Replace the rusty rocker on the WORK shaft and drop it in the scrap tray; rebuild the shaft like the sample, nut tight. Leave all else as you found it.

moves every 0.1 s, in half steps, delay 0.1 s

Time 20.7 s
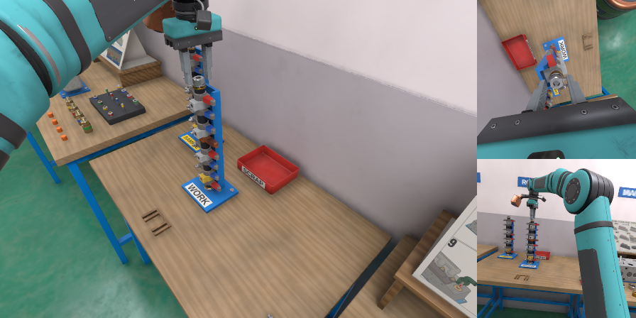C541 R477565396500600499414500450038

R500498498500628500500
R500498498500628498500
R498496496500628498500
R498496496502628498500
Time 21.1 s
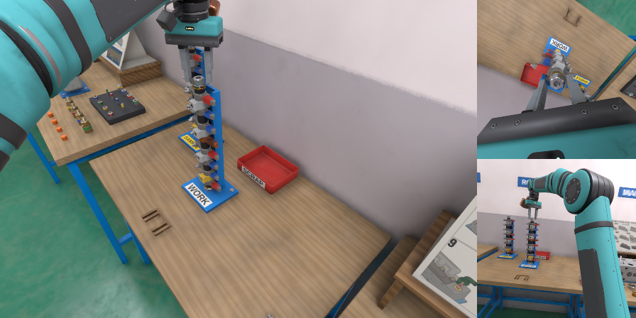C541 R477565396500600499404500529038

R498498496502628500500
R500498498500628500500
R500498498500630500500
R500498498498630498500
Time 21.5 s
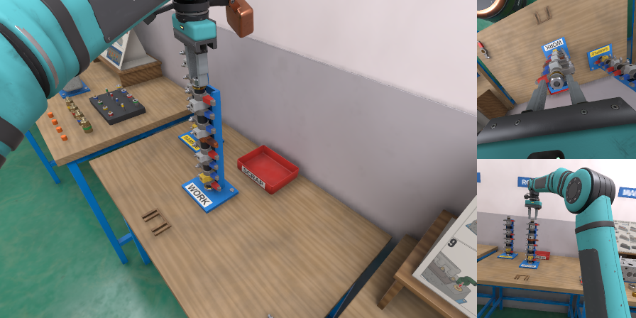C541 R477566396499600500455500589038

R498498496500628498500
R498498496500628500500
R500498496500628500500
R500496498500624500500
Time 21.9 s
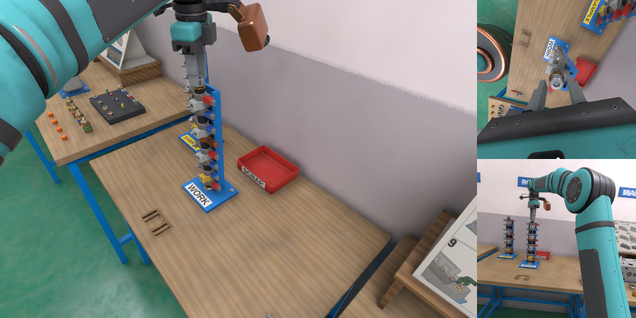C541 R477566396500600500545500589038

R500498498500608500500
R498498498500584500500
R500496496500548500500
hold
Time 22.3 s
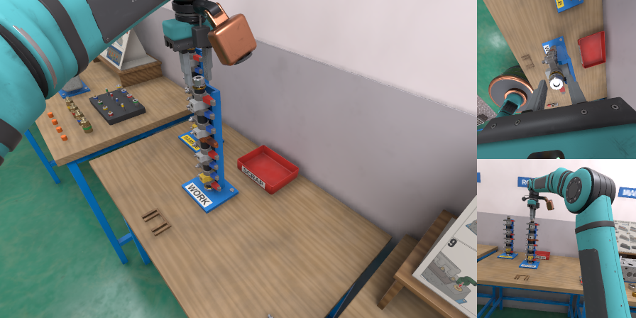C541 R477566396500600500585499553038

hold
hold
R498498498500500502462
hold
R498498496500500500500
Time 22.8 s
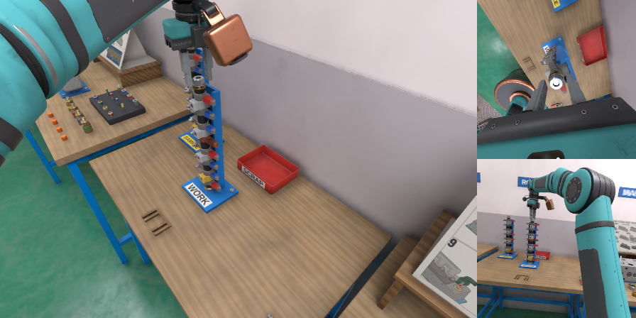C541 R477566396500600500587500550032

R500498496
R500498496500490500500
R500498496500466500500
R500498496498434500500
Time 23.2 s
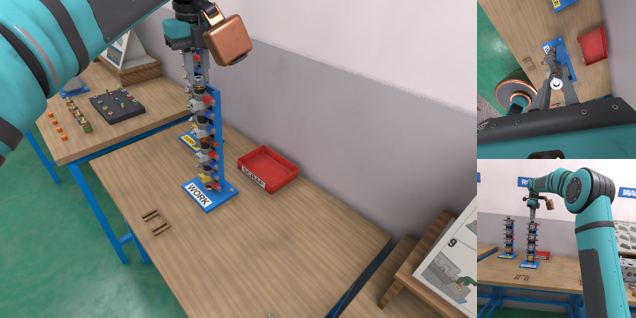C541 R477566396500600500586500551023

R500498496498404500500
R500498496500384500500
R500498496500374500500
R500498498500372500500
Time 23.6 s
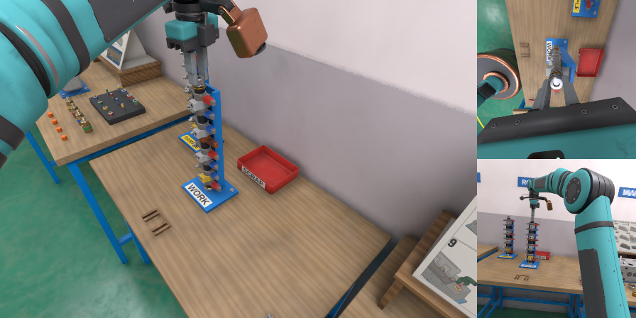C541 R477566396500600500548500588023

R500498498500372500500
R500498498500372500500
R500498498500372500500
R500498496500372500500
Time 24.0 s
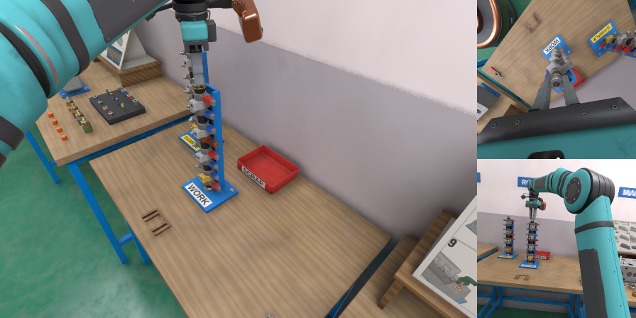C541 R477566396500600500460500591023

R500498498500372500500
R500498498500372500500
R500496498500372500500
R500496498500372500500
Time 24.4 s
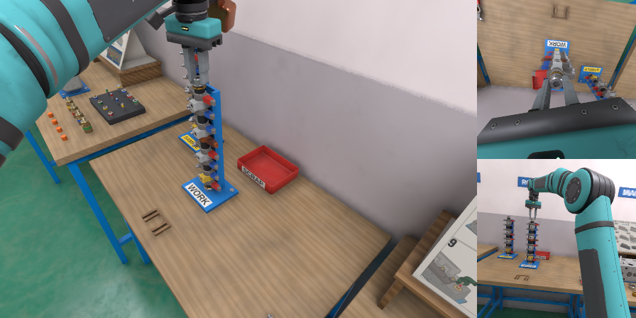C541 R477566396500600500406500533023

R500496498500372500500
R500496498500370500500
R500496498500370500500
R500496498500372500500
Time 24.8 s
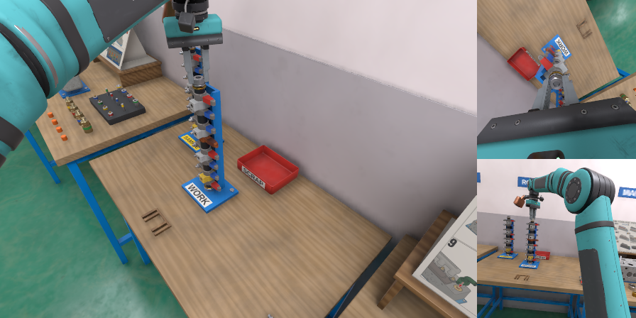C541 R477566396500600500407500463023

R500496498500372500500
R500496498500372500500
R500494498500372500500
R500494498500372500500
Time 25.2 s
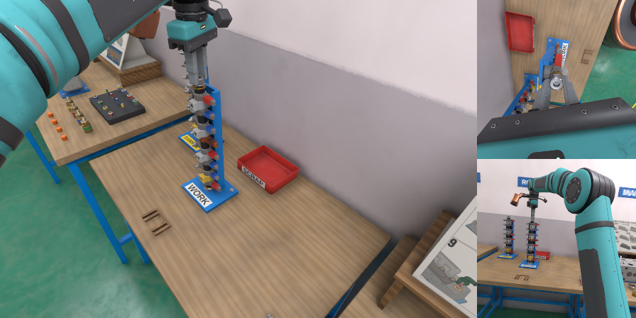C541 R477565396500600500463500407023

R500494498500372500500
R500494498500372500500
R500492498500376500500
R500492498500390500500
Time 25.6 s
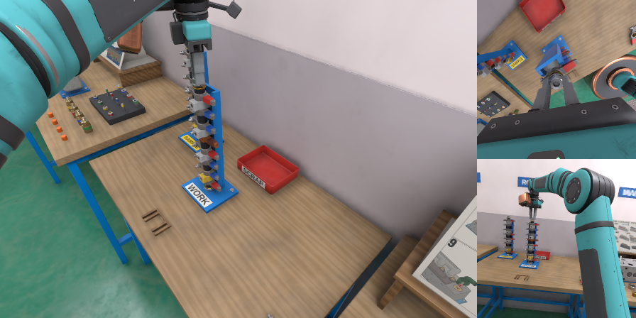C541 R477565396500600500543500410023

R500492498500412500500
R500492498500448500500
hold
R500492498502496500500
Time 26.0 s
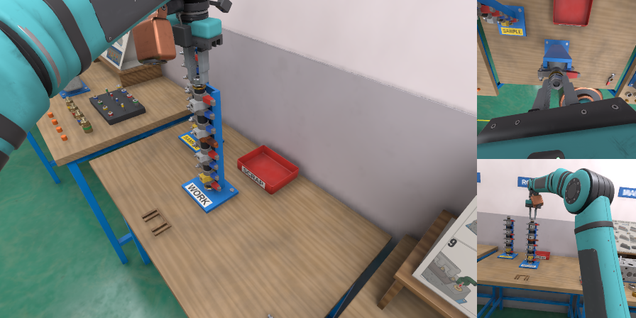C541 R477565396499600499586500448023

hold
hold
R500492498502500500515
hold
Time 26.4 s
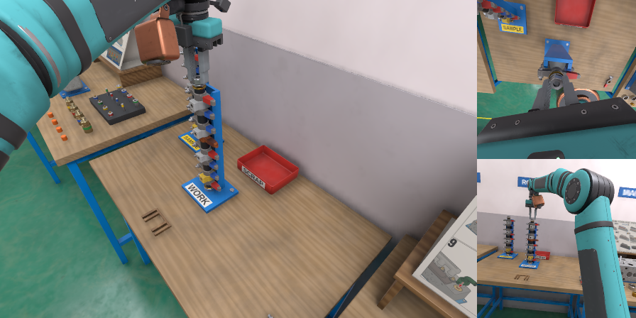C541 R477565396499600499587500450023

hold
hold
R498496496500508500500
R498496496500532500500
R498496496500562500500
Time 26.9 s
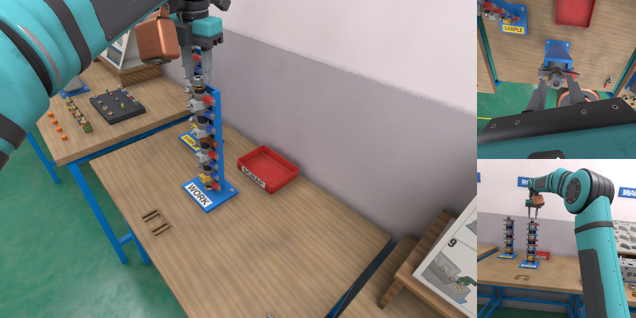C541 R477565396499600500585501448038

R500498498500594500500
R500498498500614500500
R500498498500626500500
R500498496500628500500
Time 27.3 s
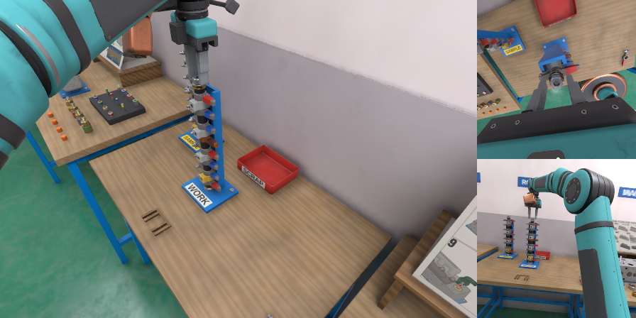C541 R477565396500600500541500409038

R500498496500628500500
R500498496500628500500
R498496498502628500500
R498496498502628500500
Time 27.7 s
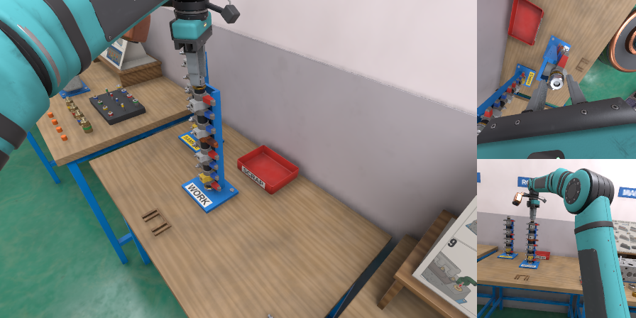C541 R477565396500600499462499408038

R498496496502628500500
R500498496500628500500
R500498496500628498500
R500498498500628498500
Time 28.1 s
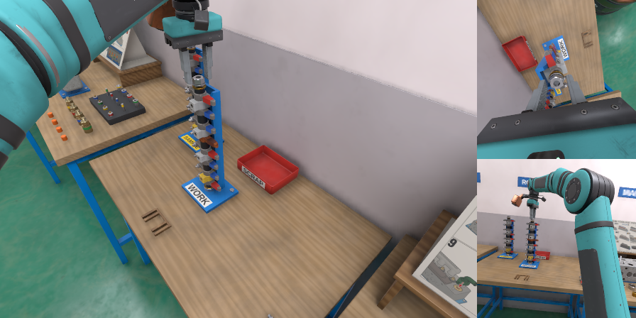C541 R477565396500600500407500464038

R498498498500628498500
R498498496502628500500
R500498496502628500500
R500496496500630500500
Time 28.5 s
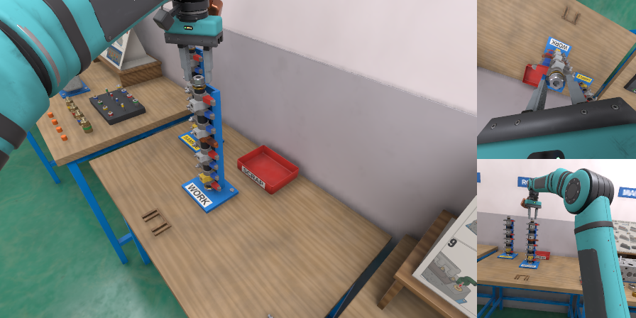C541 R477565396500600500410500544038

R500496498500630500500
R498498498500628498500
R498498496500628498500
R498498496498628500500
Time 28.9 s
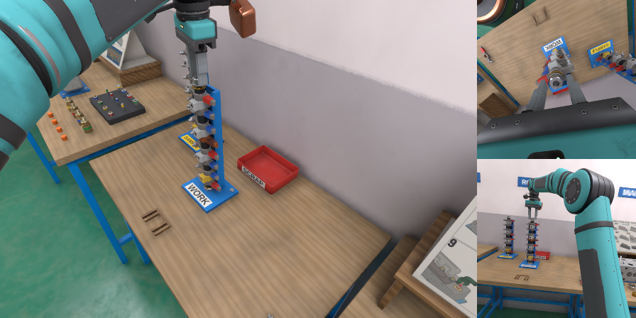C541 R477565396500600500462500592038

R500498498500628500500
R500498498500628500500
R498496496500624500500
R498496496500612500500
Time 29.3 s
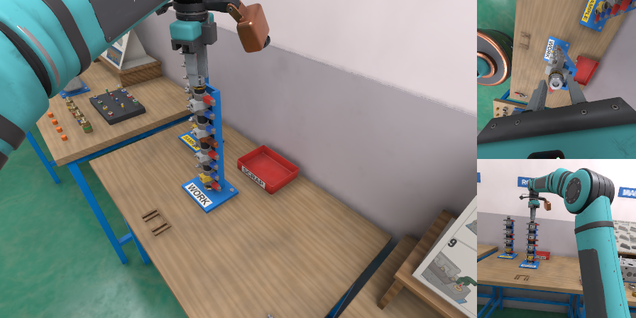C541 R477566396500600500541500591038

R500498498498590500500
R500498498498556500500
hold
hold
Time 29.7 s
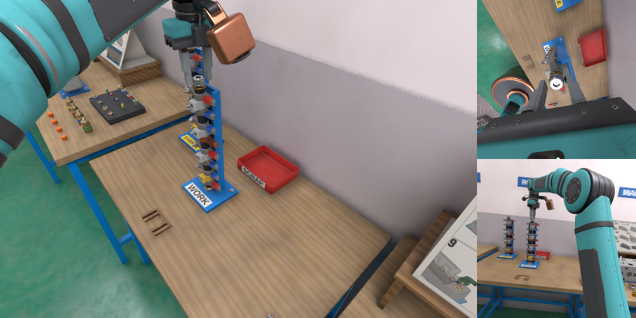C541 R477566396500600499586500551038

hold
hold
R500496496500500500462
hold
hold
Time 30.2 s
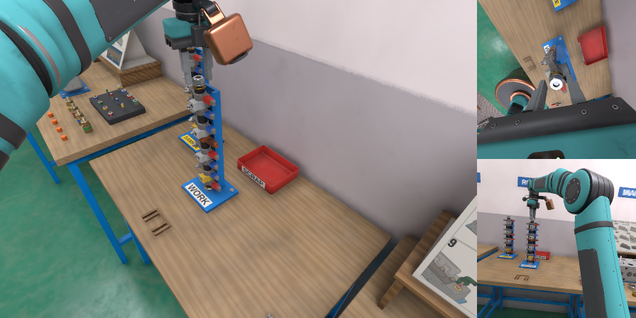C541 R477565396500600499587500550028

hold
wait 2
R500498498502484500500
R500498498502458500500
R500496498502424500500
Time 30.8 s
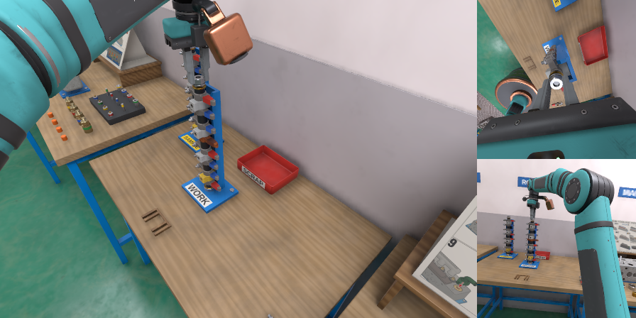C541 R477565396500600499586500552023

R500496498502396500500
R500496498502380500500
R500496498502372500500
R500496498502372500500
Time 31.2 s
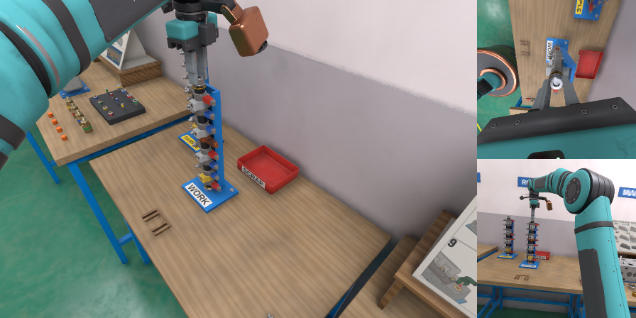C541 R477565396500600500534500594023

R500496498500372500500
R500496498500372500500
R500496498500372500500
R500496498500372500500
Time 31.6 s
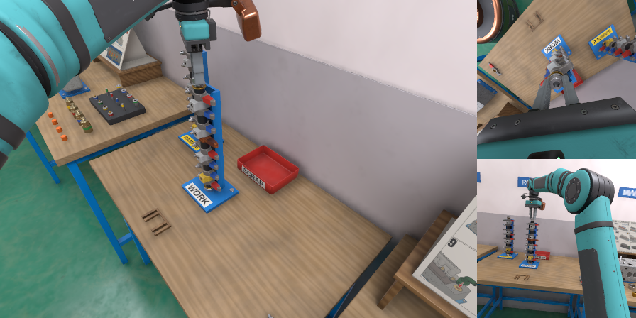C541 R477565396500600499464501593023

R500496498500372500500
R500496498500372500500
R500496496500372502500
R500496496500372502500
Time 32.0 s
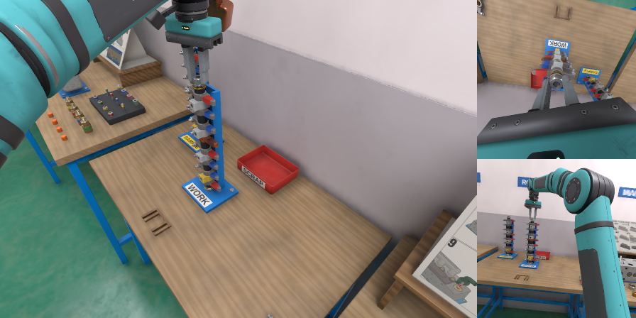C541 R477565396500600500407501537023

R500496496500370500500
R500496496500370500500
R500496498500372500500
R500496498500372500500
